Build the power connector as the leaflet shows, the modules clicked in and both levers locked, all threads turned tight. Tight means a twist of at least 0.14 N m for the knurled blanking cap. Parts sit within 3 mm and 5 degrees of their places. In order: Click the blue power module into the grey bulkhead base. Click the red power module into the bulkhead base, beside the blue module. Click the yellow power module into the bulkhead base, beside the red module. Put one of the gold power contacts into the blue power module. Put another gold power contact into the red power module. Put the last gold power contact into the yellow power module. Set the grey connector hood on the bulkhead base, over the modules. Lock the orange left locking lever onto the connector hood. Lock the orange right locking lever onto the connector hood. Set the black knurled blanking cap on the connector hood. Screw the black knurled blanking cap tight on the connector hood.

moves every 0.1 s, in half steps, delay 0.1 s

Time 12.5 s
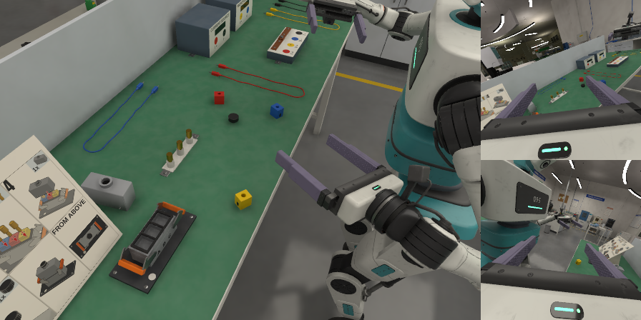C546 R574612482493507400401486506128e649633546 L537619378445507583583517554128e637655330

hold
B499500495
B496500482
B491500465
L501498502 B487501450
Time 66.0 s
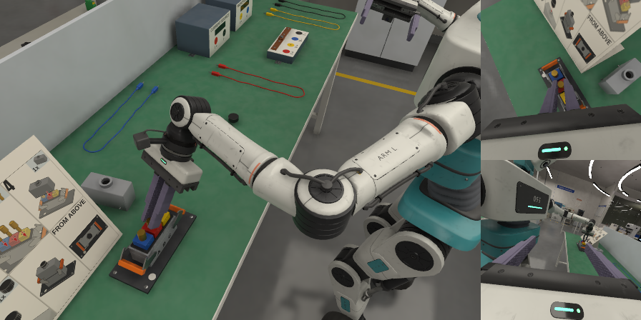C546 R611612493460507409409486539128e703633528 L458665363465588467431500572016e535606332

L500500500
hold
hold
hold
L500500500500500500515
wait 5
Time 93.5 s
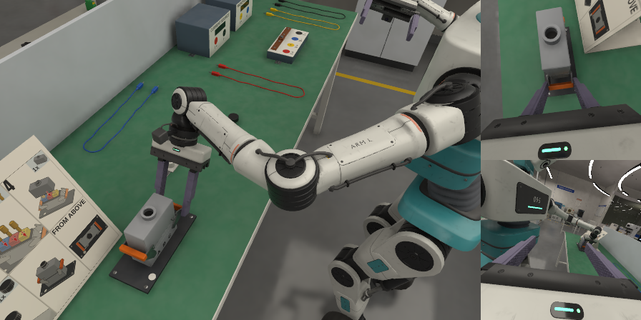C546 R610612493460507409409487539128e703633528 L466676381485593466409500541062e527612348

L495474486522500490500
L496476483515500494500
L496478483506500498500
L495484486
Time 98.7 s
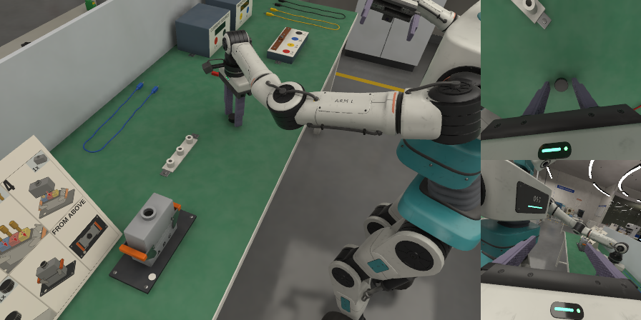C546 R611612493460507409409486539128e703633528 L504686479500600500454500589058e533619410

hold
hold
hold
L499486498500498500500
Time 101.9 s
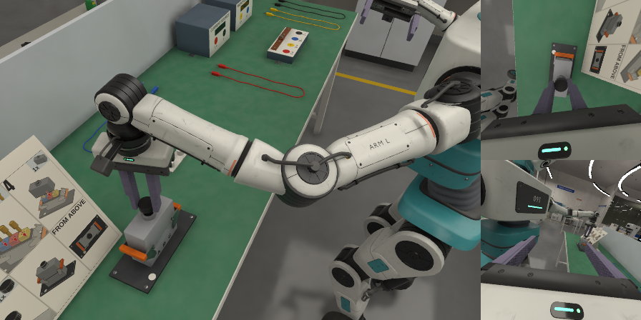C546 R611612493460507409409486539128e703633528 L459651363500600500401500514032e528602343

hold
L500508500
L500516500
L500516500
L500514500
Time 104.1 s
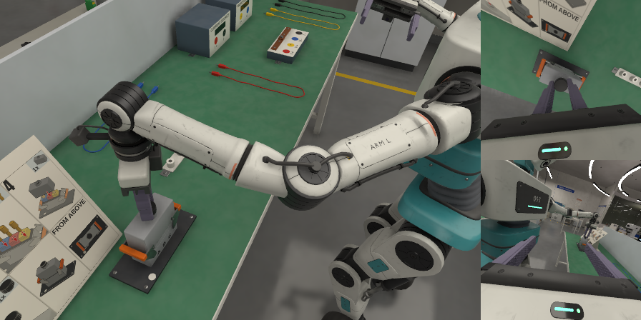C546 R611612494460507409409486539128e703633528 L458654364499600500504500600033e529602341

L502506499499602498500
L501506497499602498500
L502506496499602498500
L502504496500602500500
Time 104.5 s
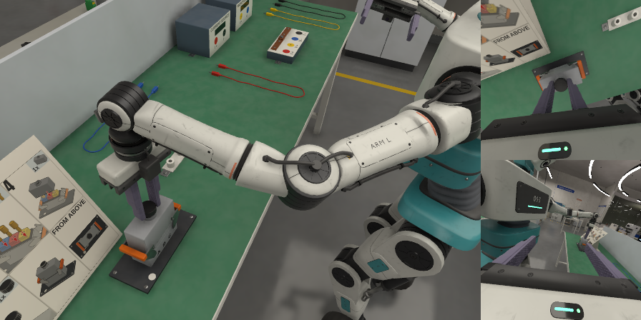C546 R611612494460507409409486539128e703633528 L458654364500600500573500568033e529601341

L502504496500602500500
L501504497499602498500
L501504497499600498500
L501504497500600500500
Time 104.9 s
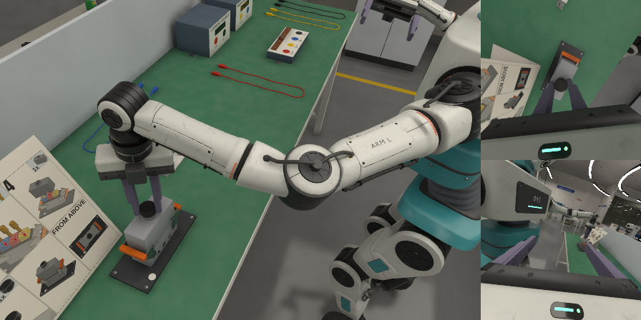C546 R611612494460507409409486539128e703633528 L458654364500600500600500498033e529601341

L501504497500602500500
L501504497500602500500
L499504496500602500500
L499504496500602500500
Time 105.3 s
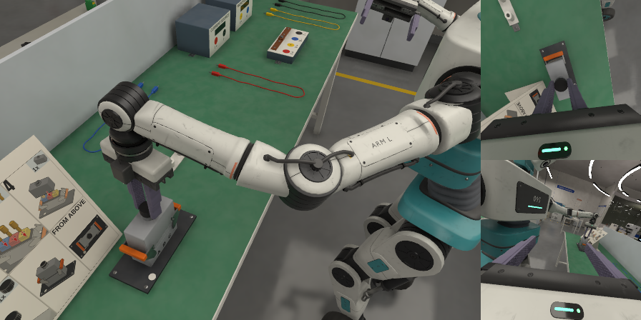C546 R611612494460507409409486539128e703633528 L459654364500600500570500429033e529601341

L499504496500602500500
L499504498500602500500
L499502498500594500510
L499502498500558500500
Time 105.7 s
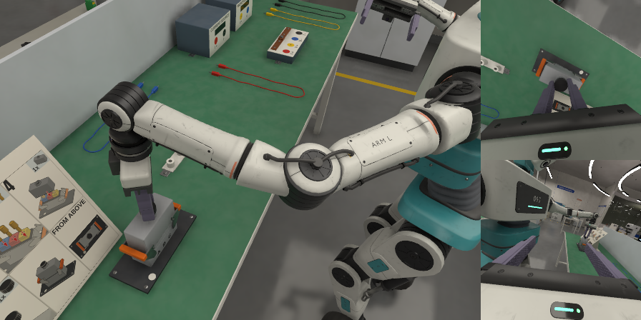C546 R611612493460507409409486539128e703633528 L459654364500600500503500400033e529600341

L499502498500520500500
hold
hold
hold
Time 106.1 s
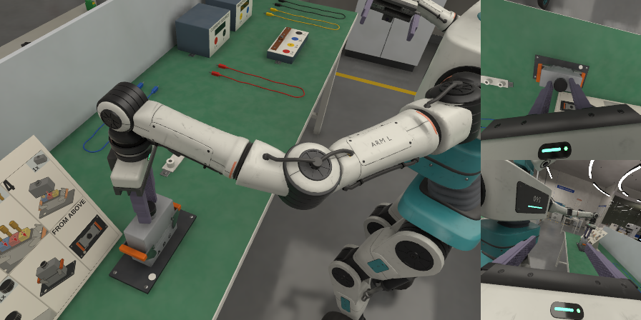C546 R610612493460507409409486539128e703633528 L459655363500600500494500400043e529600341

L500500500501492502500
L500500500500454500500
L500500500500412500500
L501500502500396500500
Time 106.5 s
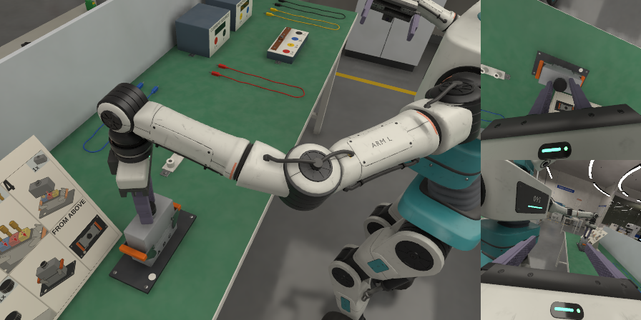C546 R610612493460507409409486539128e703633528 L459655363500600500528500404043e529601341

L500500500500392500500
L500500500500392500500
L500500500502392499500
L500500500502392499500
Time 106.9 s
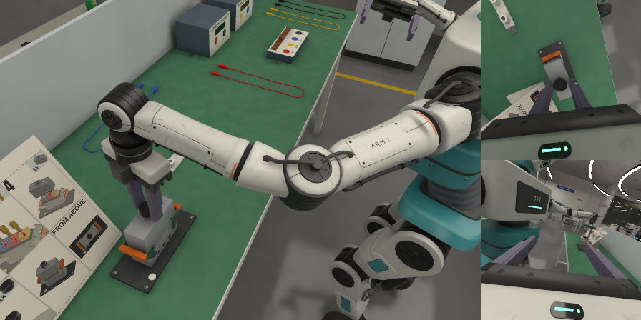C546 R611612493460507409409486539128e703633528 L459655363500600500590500456043e529601341

L500500500500390500500
L500500500500390500500
L500500500500392500500
L500500500500392500500
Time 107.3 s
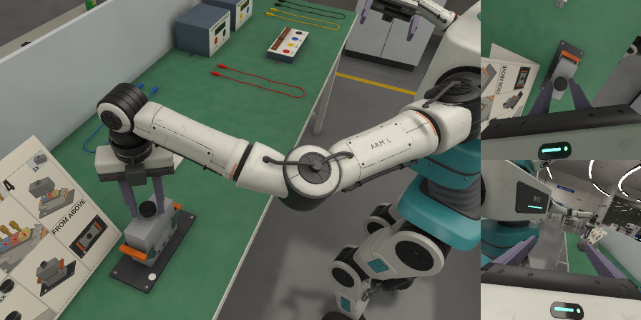C546 R611612493460507409409486539128e703633528 L459655363500600500593500537043e529602341

L500500500500392500500
L500500500500392500500
L500500500500392500500
L500500500500392500500
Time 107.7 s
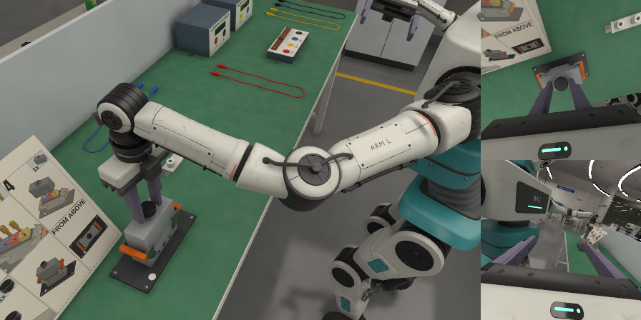C546 R611612493460507409409486539128e703633528 L459655363500600500535500594043e529602341

L500500500500392500500
L500500500500392500500
L500500500500392500500
L500500500500390500500
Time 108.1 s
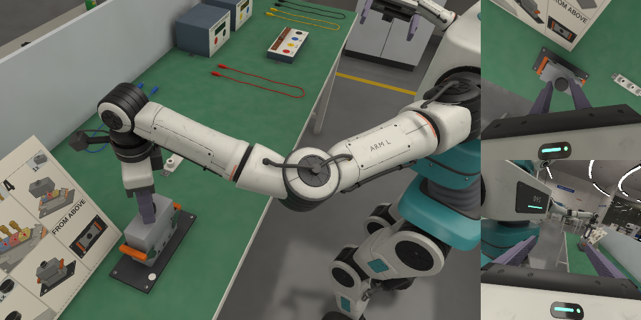C546 R611612493460507409409486539128e703633528 L459655363500600500455500589043e529603342

L500500500500390500500
L500500500502392499500
L500500500502392499500
L500500500500392500500
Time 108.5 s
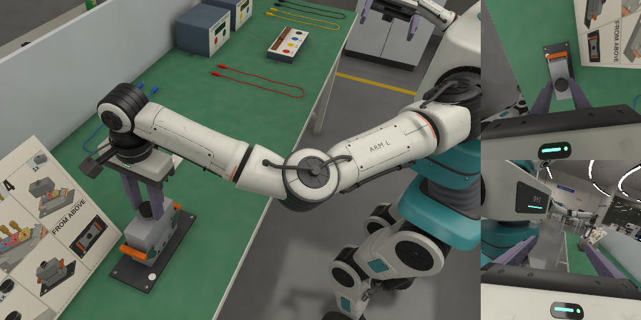C546 R611612493460507409409486539128e703633528 L459655363500600501403500526043e529603342

L500502500499400498500
L500500500499438498500
L501500502500478500500
hold
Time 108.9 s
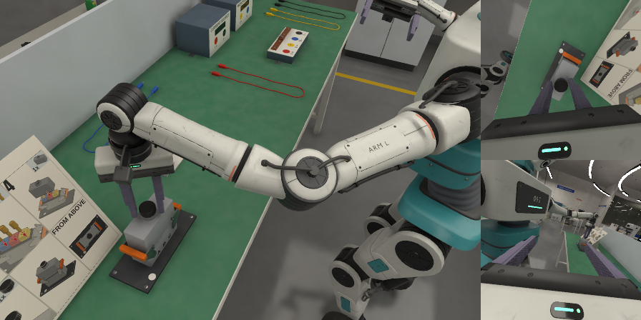C546 R610612493460507409409486539128e703633528 L459655363500600500403500477043e529604342

L500500500500500500482
hold
hold
hold
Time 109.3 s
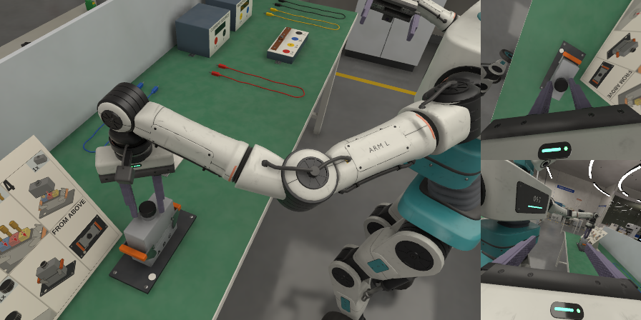C546 R610612493460507409409486539128e703633528 L459655363500600500403500477033e529604342

hold
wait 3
L500500500500548500500
L500500500500594500500
L502500499500606500500
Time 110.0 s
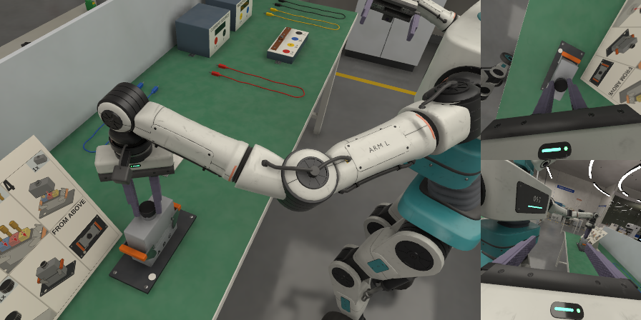C546 R610612493460507409409486539128e703633528 L458655363500600500400500502033e529604342

L502500499500608500500
L502500499500610500500
L502500499500608500500
L502502499500608500500
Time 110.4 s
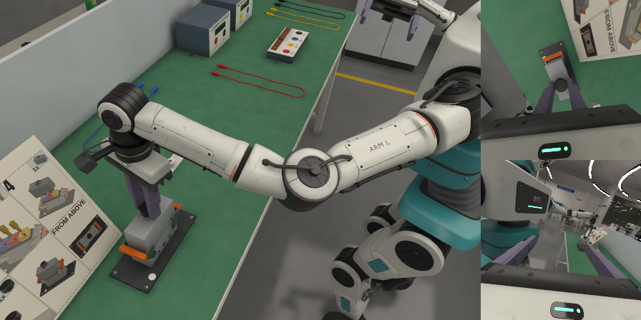C546 R610612493460507409409486539128e703633528 L458655363499600500434499575033e529603341

L502502499499608498500
L502502499499608498500
L502502499500610500500
L502502496500610500500
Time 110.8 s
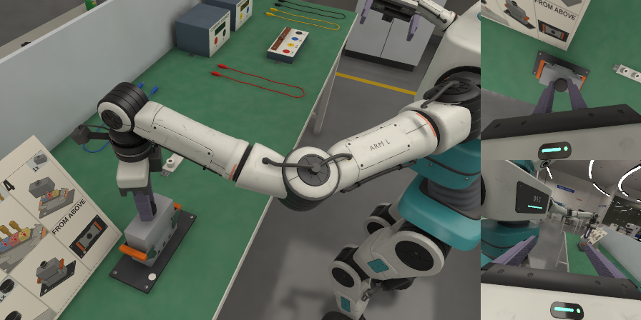C546 R611612493460507409409486539128e703633528 L458655364499600500511500599033e529602341

L502502496499608498500
L502502496499608498500
L501502497499608498500
L502502496499608498500
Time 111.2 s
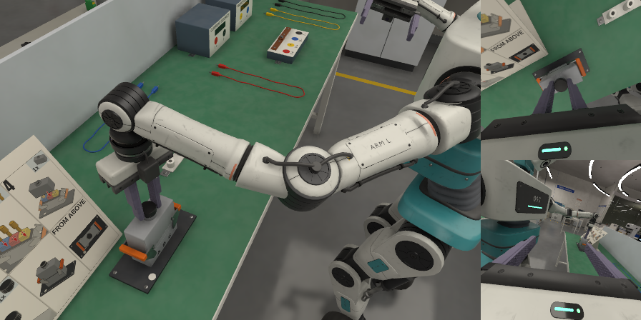C546 R611612494460507409409486539128e703633528 L458655364499600500581500558033e529602341

L502502496500608500500
L502502496500608500500
L501502497499608498500
L501502497499608498500
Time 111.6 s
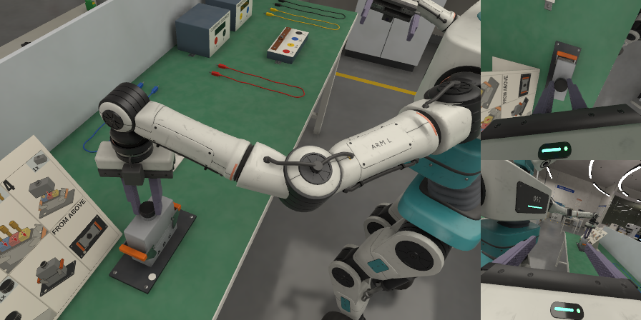C546 R611612494460507409409486539128e703633528 L459655364499600500598501479033e529601341

L501502497500608500500
L501502497500608500500
L499502496500604500500
L501502497500578500500
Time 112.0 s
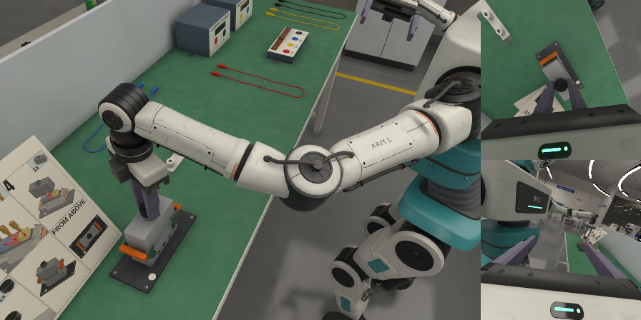C546 R611612493460507409409486539128e703633528 L459655364500600500551500414033e529601341

L499502498500550500500
L499502498500538500500
L499500498500536500500
L499500498500536500500
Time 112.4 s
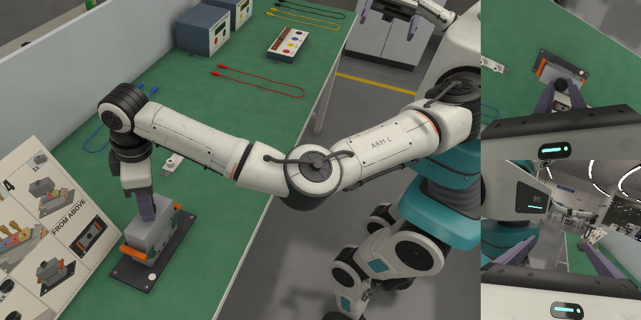C546 R611612493460507409409486539128e703633528 L459655364500600500513500401033e529601341

L499500498500534500510
L499500498500520500500
hold
hold
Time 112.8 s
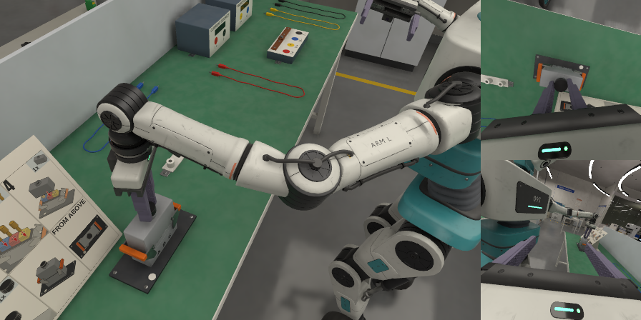C546 R611612493460507409409486539128e703633528 L459655363500600500494501400033e529601341

hold
hold
L501500502500492500500
L501500502500454500500
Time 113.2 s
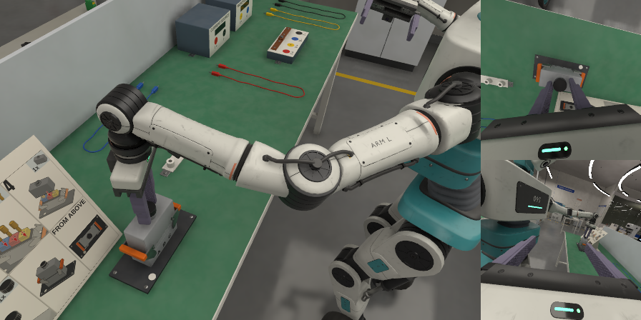C546 R611612493460507409409486539128e703633528 L459655363500600500495500400043e529601341

L500500500500414500500
L500500500500396500500
L500500500500392500500
L500500500500392500500
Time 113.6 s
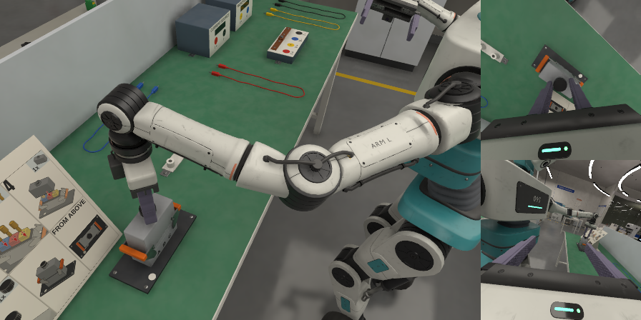C546 R611612493460507409409486539128e703633528 L459655363500600500556500417043e529601341

L500502500500392500500
L500502500500392500500
L501500502502392499500
L501498502502390499500
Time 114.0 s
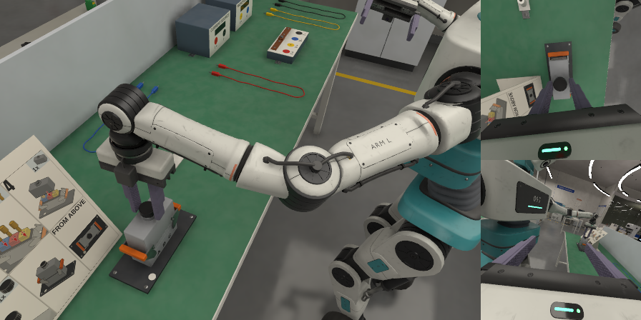C546 R611612493460507409409486539128e703633528 L459655363500600500599500485043e529602341

L500500500500390500500
L499500498500392500500
L500500500500392500500
L500500500500392500500
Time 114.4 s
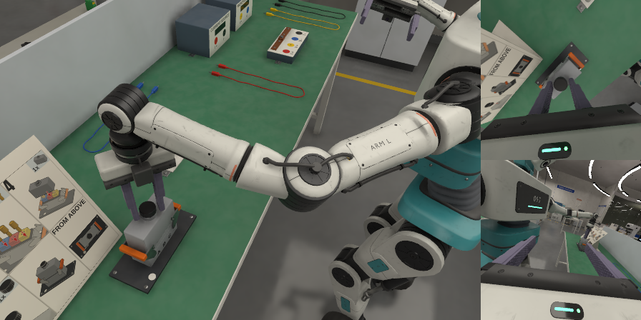C546 R611612493460507409409486539128e703633528 L459655363500600500577500564043e529602341

L500500500500392500500
L500500500500392500500
L500500500500392500500
L500500500500392500500
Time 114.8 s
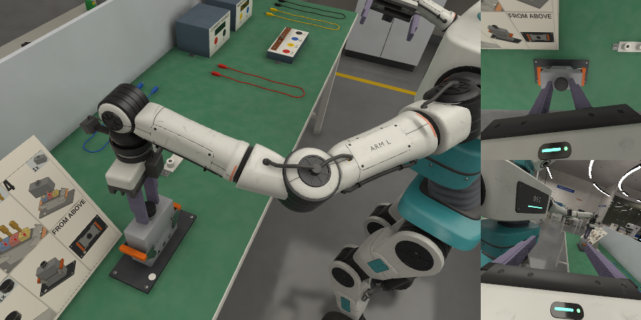C546 R611612493460507409409486539128e703633528 L459655363500600500505500600043e529603341

L500500500500392500500
L500500500502392499500e498498501
L500500500502390499500
L500500500500390500500
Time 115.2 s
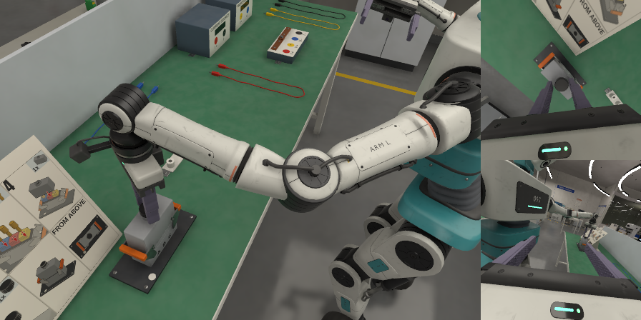C546 R611612493460507409409486539128e703633528 L459655363500600501430500571043e529603342

L500500500499392498500
L500500500500392500500
L500500500500400500500
L500500500500438500500
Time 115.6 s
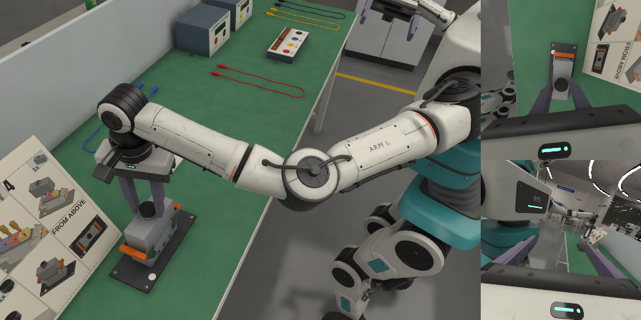C546 R610612493460507409409486539128e703633528 L459655363500600500400500496043e529604342

L500500500500478500500
L500500500
L500500500500502500482
hold
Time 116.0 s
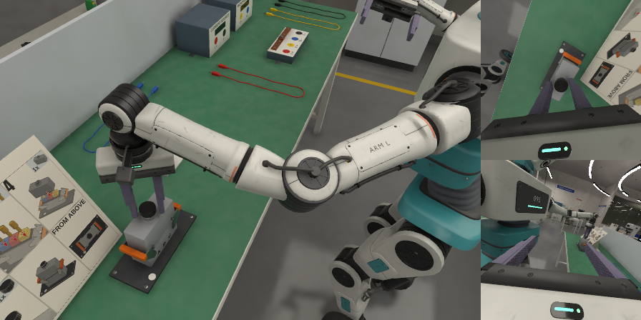C546 R611612493460507409409486539128e703633528 L459655363500600500403500478043e529604342

hold
hold
hold
hold
L500500500500546500504
